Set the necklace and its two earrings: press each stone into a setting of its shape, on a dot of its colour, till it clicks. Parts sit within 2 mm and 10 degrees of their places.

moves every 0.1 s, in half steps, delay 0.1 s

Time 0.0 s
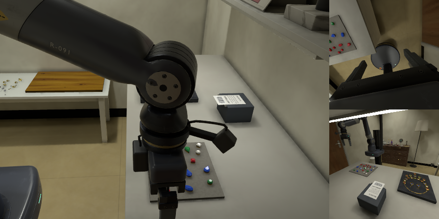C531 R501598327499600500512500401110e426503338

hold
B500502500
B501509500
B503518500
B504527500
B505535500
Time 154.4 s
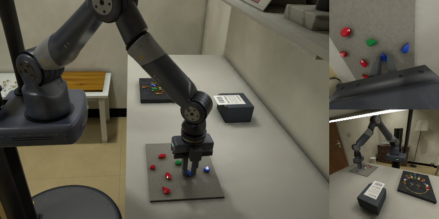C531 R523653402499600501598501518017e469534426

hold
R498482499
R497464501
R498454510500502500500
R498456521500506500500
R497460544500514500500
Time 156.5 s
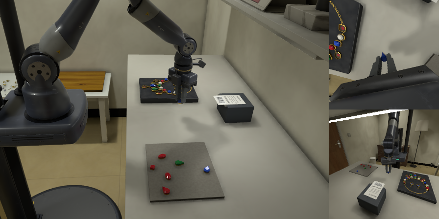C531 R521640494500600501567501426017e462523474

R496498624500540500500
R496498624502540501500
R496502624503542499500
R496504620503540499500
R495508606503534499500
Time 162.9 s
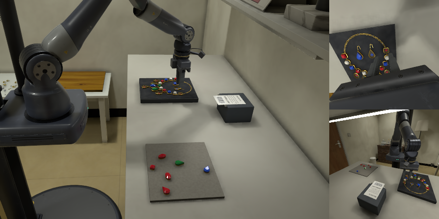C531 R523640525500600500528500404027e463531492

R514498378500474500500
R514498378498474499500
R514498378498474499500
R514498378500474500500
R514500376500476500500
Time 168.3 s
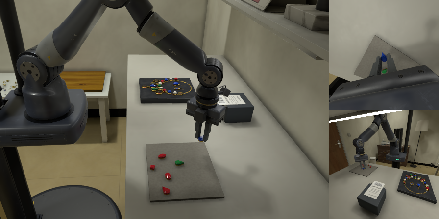C531 R535640433500600500581501441017e470529442

R482500622502528501500
R481500624502528501500
R482500622502528501500
R483498621500528500500
R483498621500528500500
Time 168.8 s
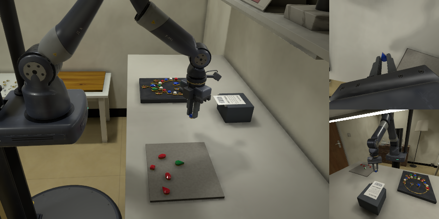C531 R530640467499600501563501422017e467525460

R482498622503528499500
R482498622503528499500
R483498621502528501500
R484498623502528501500
R484500623502528501500
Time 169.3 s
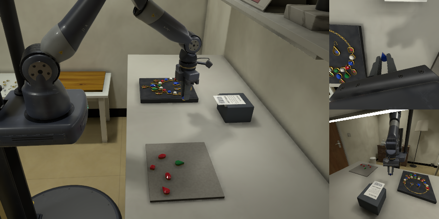C531 R525640501499600500540501408017e465526476

R483502621502528501500
R481504620503528499500
R483508605503526499500
R486510585502522501500
R492510555502514501500
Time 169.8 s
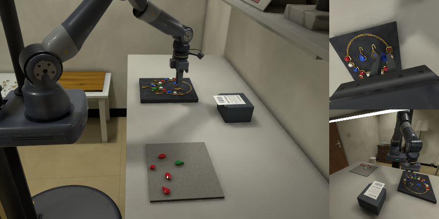C531 R521642533500600501515501401017e463532493

R495508533501508498500
R498504514
R498498504
hold
hold
hold
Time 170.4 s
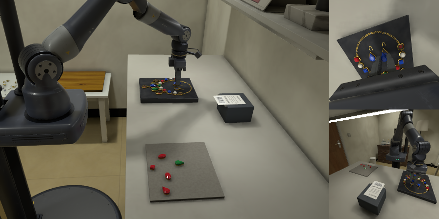C531 R520643540500600501510501401017e463536498

hold
R500498496
hold
R498498495
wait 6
R499510497499500502500
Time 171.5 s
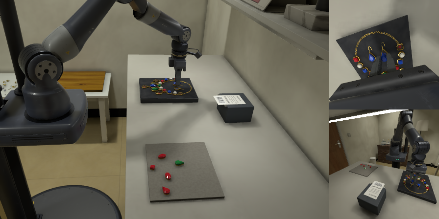C531 R520643539500600501510501401017e463536498

R499520497
R499520497
R499512497
R497506497
R499504497
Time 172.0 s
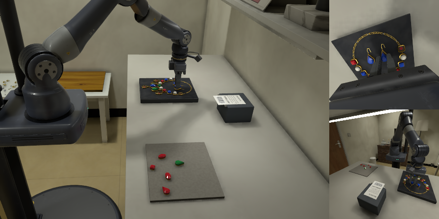C531 R520647539499600501510501401017e465538499

R499504497
R499504497
R499506497
R499510497
R499516497
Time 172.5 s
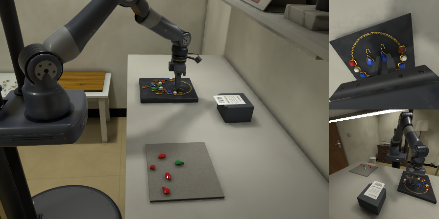C531 R520648539499600501510501401017e465539499

R499518497
R498512499
R499504497
R499498497
R499492497
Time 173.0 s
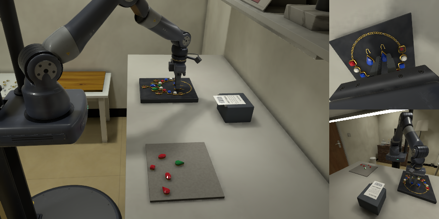C531 R520649539499600500510500401017e465539499

hold
R499492497500500500500
hold
hold
R499494497
R499496497
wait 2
R499498497500500500510
R499498497500500500506
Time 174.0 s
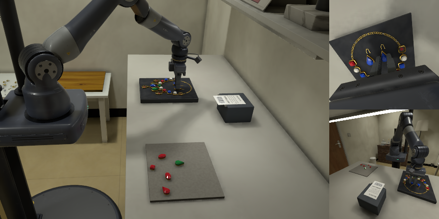C531 R520649539499600500510500401017e465539499

hold
hold
R498498499
hold
hold
R497488497
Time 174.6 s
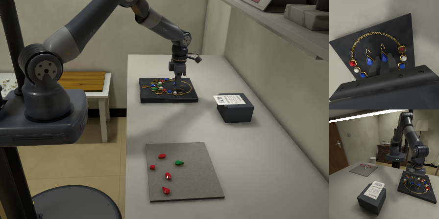C531 R520648539499600500510500401023e465539499

R497476497
R498468490500502500500
R496468479
R491474453500504500500
R486478429500506500500
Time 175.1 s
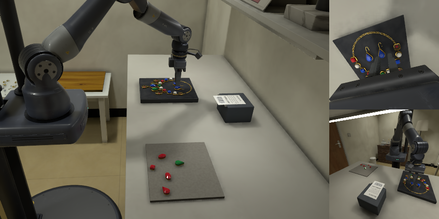C531 R520642536499600500509500400023e464535497

R481486404500506500500
R478492385500508500500
R475494377500510500500
R475496377500510500500
R475498373500508500500
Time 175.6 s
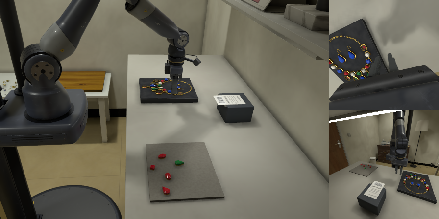C531 R514640507499600501501501400023e459523483

R477500378500508500500
R477500378498510499500
R476500375497510501500
R475498373497510501500
R476498375500508500500
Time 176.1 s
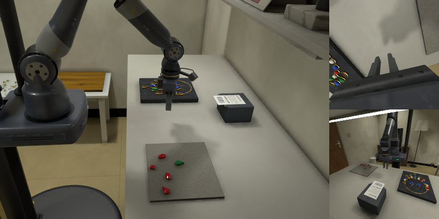C531 R508640473499600501492501400023e456516466

R477498378500508500500
R477500378498510499500
R477500378497510501500
R476500375497508501500
R476506375498508499500
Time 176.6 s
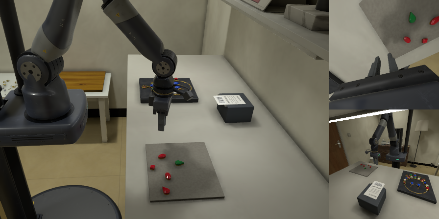C531 R502640440499600501484501401023e452513449

R477516378498510499500
R480528392499508502500
R485534411499506502500
R491532438498504499500
R493524465498502499500
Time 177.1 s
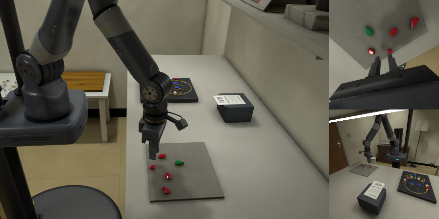C531 R496646412499600501477501403023e453517433

R498514484498502499500
hold
hold
hold
hold
hold
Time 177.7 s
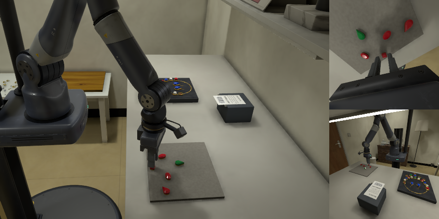C531 R496649408499600501476500403023e455519430

R499500502
R498500504
hold
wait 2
R499512497
R500524496
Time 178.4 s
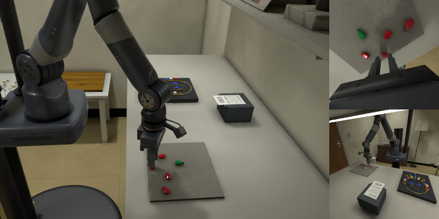C531 R496649409499600501476500403023e455519430

R499522497
R498512499
hold
hold
R500498500500500500477
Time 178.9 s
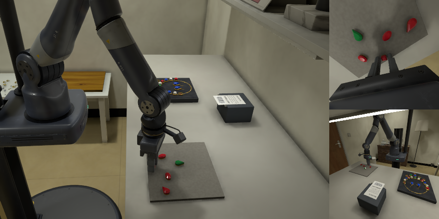C531 R496653408499600501476500403023e457522428

hold
hold
R497500501
hold
hold
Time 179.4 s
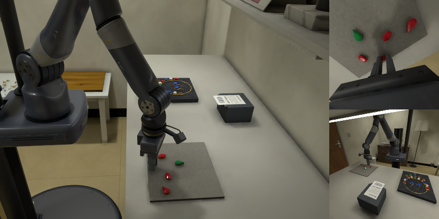C531 R496653408499600501476500403013e457522428

hold
R498482499
R499464502
R501456509
R504456521500498500500
R510462545500496500500
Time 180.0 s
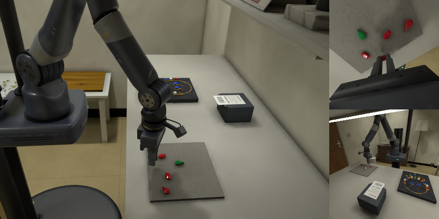C531 R496647409499600501476500403013e454518431

R517470570500494500500
R523480596500492500500
R526488615500490500500
R528494622500490500500
R528498622502490501500
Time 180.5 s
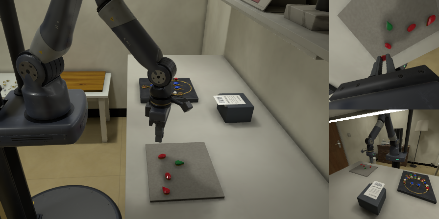C531 R501640430499600499482499402013e452514444

R528500622503490499500
R528500622503490499500
R530498623503490499500
R530500623502490501500
R530500623502488501500
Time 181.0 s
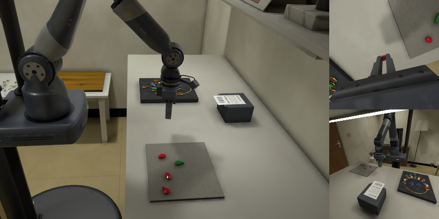C531 R509639464499600500492500400013e455515460

R530498623501488498500
R530498623501490498500
R528500622502490501500
R528502620502490501500
R528506620503490499500
